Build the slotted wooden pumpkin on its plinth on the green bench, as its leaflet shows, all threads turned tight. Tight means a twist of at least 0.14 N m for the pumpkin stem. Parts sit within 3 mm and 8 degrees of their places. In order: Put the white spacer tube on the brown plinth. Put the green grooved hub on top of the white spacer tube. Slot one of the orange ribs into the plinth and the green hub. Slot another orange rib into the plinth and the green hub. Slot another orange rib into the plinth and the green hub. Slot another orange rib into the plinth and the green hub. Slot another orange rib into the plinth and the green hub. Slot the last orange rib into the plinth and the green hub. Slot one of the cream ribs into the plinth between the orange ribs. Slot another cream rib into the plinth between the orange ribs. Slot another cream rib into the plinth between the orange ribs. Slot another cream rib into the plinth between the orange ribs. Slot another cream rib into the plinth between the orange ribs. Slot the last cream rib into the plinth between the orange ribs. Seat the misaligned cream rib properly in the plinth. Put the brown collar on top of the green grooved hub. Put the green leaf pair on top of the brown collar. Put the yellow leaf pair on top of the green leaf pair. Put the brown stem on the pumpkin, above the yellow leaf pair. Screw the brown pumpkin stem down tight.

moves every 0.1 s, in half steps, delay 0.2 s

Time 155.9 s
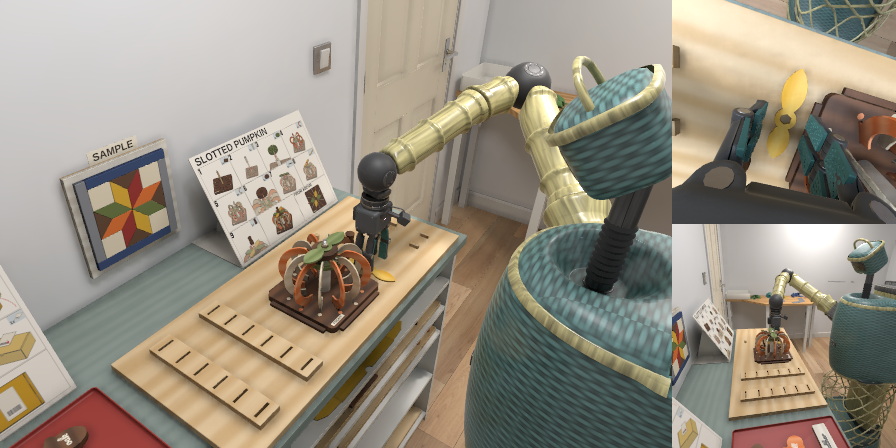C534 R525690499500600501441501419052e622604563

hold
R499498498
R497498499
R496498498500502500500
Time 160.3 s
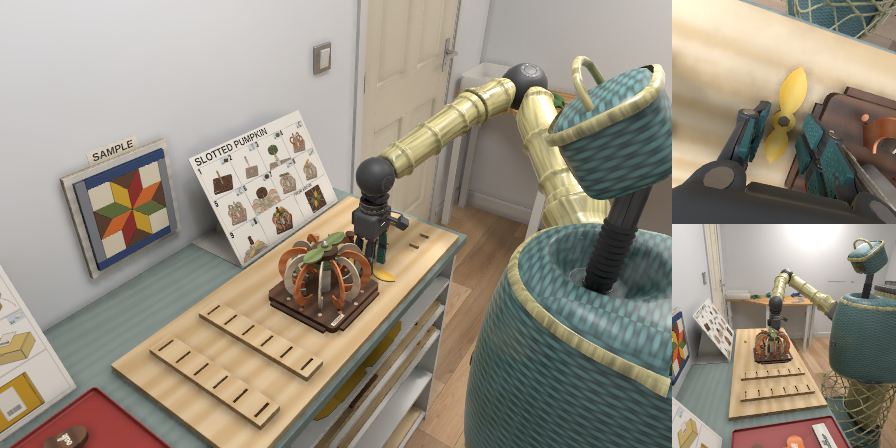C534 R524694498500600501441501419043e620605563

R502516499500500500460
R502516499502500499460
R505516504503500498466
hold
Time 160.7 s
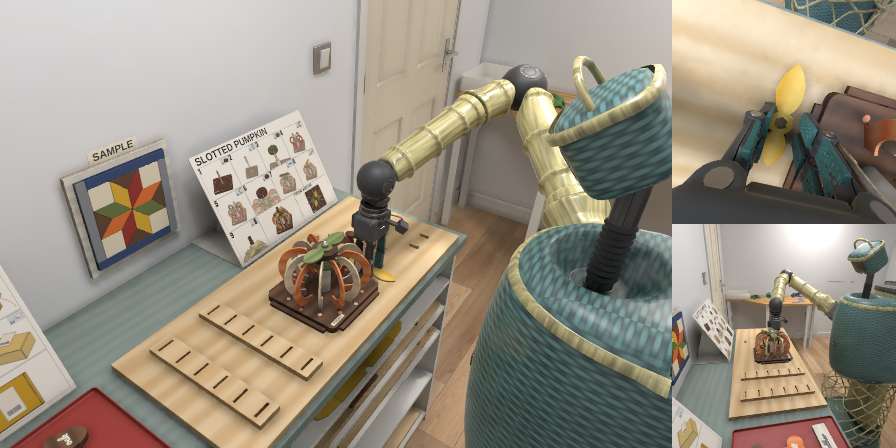C534 R524695498499600500441499420023e620606564

hold
hold
hold
hold
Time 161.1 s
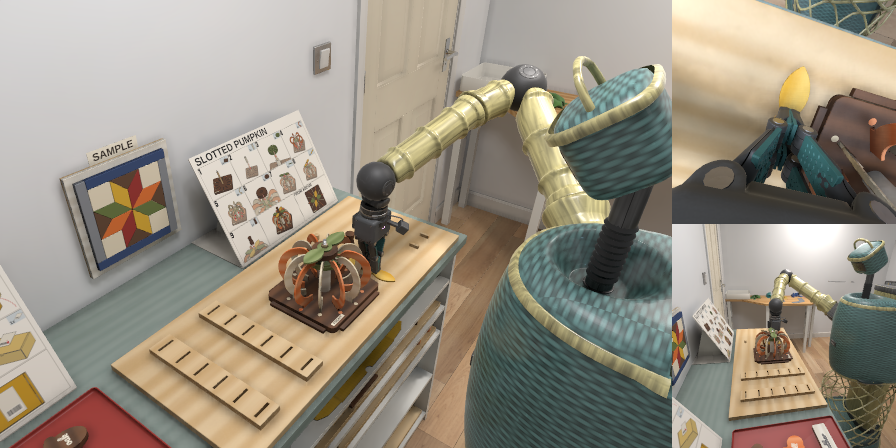C534 R524696499500600501441500420000e620606564

R499510498500500500540
R499510498500500500540
R499510498501500502540
R498502501500500500500
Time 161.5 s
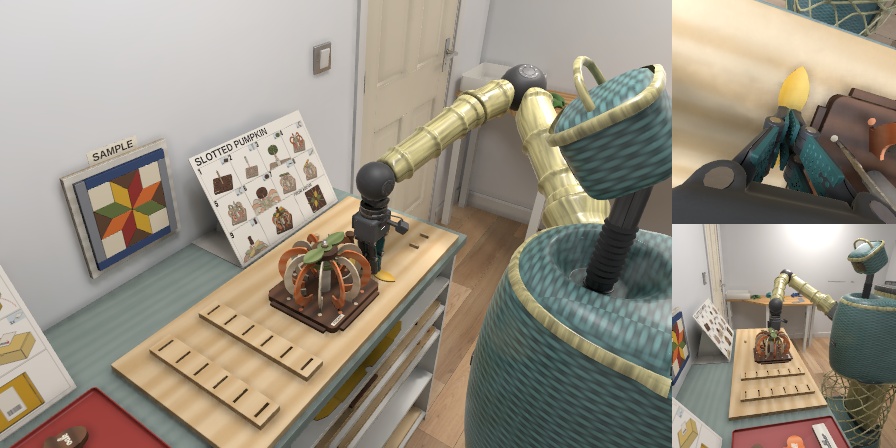C534 R524696498500600500441500419012e619606564

hold
R499496498500500500474
hold
hold
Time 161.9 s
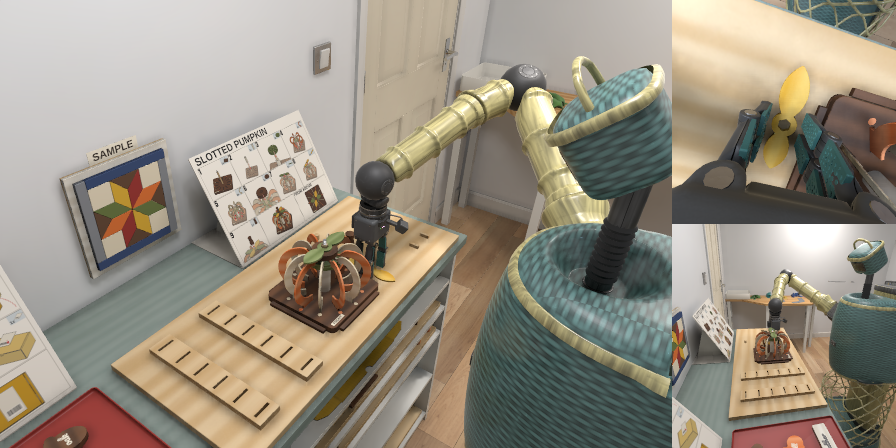C534 R524696499501600500441501419039e619605563

R499492498500500500535
R499480498
R500476500
R500478500
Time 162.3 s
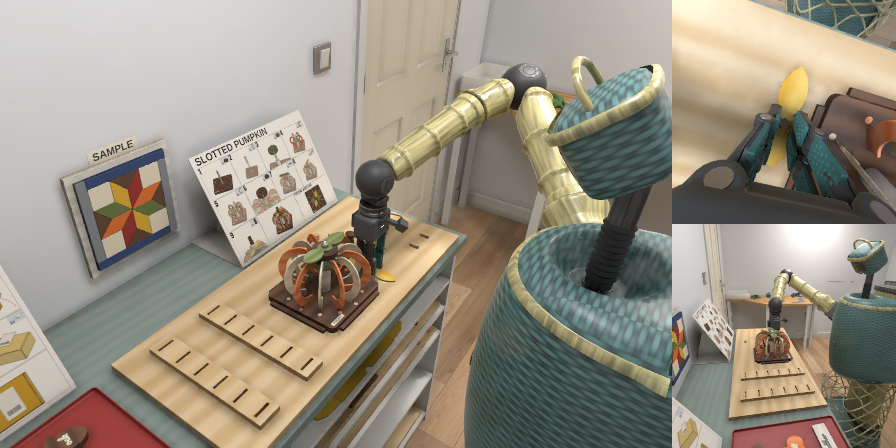C534 R524694498500600500441500419027e620605563

R500486500
hold
hold
hold
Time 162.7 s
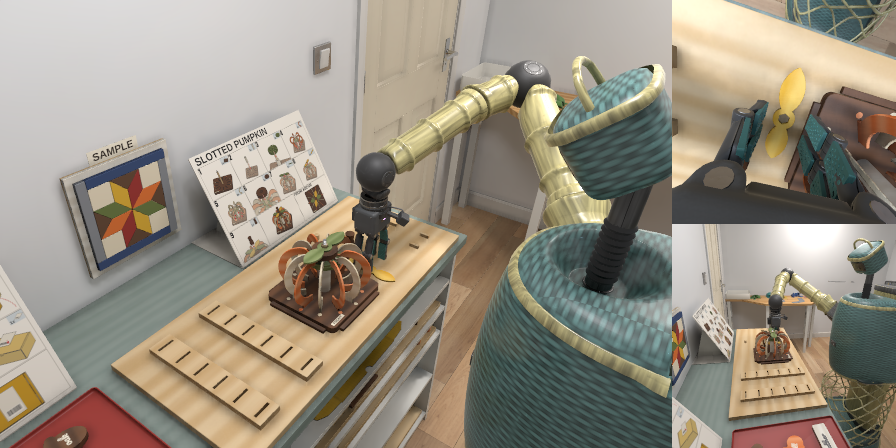C534 R524690498500600500441500419052e621603563

R499508498501500502497
R499516498501500502493e495510503
R500522500e493512504
R500526500e490510503
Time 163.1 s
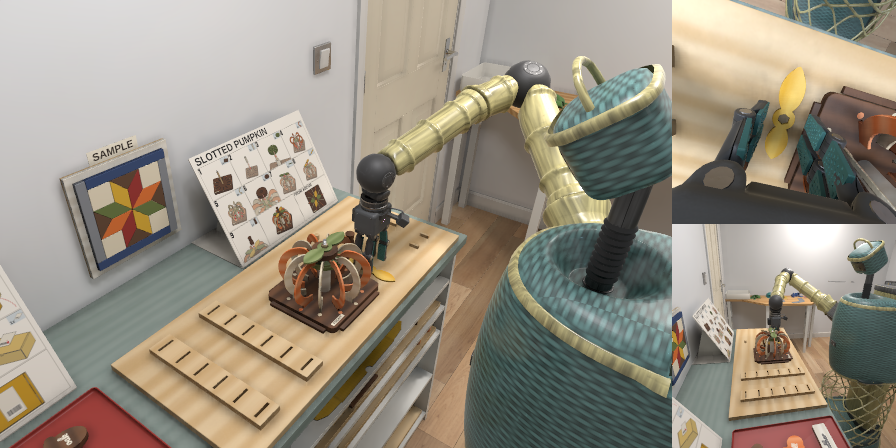C534 R524691498500600501441500419046e621603563

R502524499503500501500e490508503
R502518499
R502520499502500499460
R502520499501500497460
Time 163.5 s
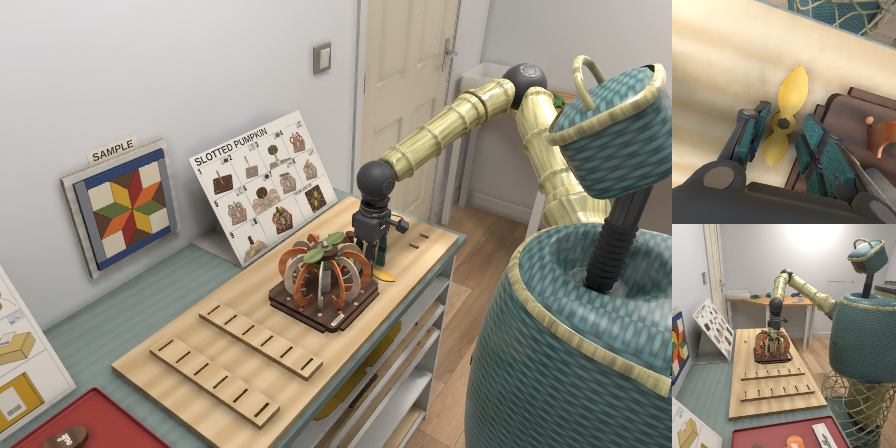C534 R524695498499600501441500419045e620605564

R505520504502500496463
hold
hold
hold
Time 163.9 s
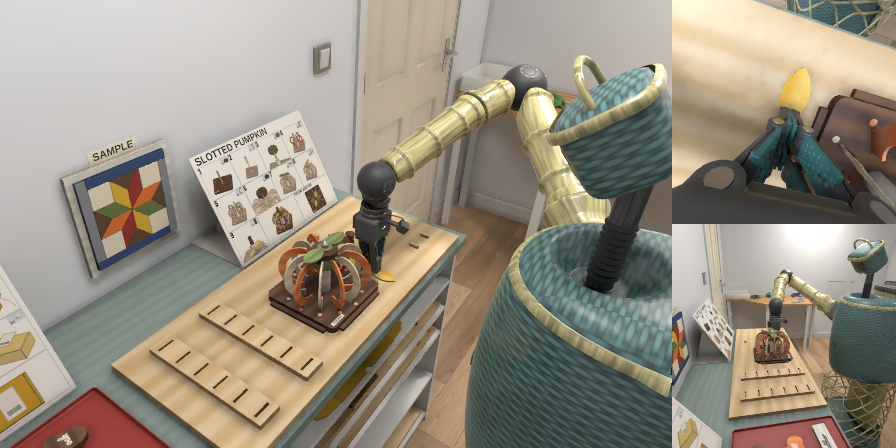C534 R525696499500600500441500420000e620606564

hold
hold
R496512498501500502540
R496512498501500502540
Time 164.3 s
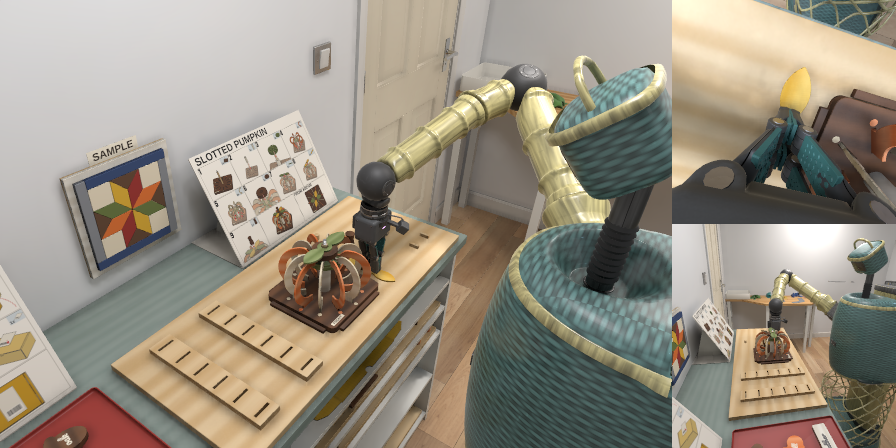C534 R525696499500600501441501419000e620605564

R496512498501500502540
R499514498500500500540
R501514502
hold
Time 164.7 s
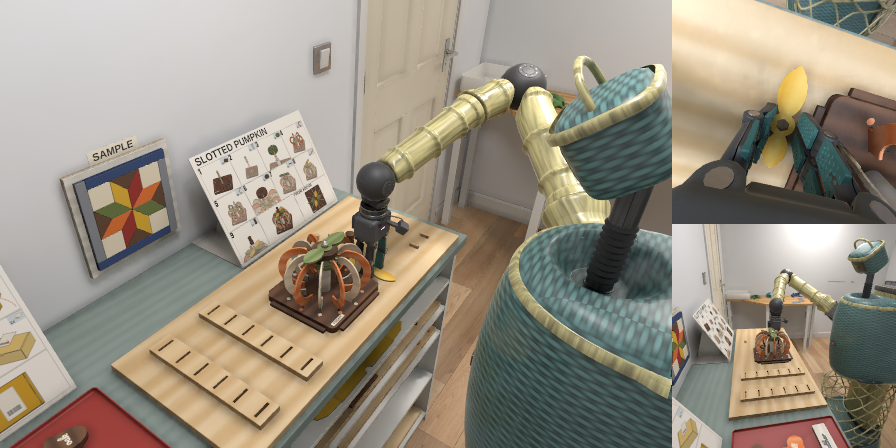C534 R524696498500600501441501419045e619605563

hold
hold
hold
R499494498
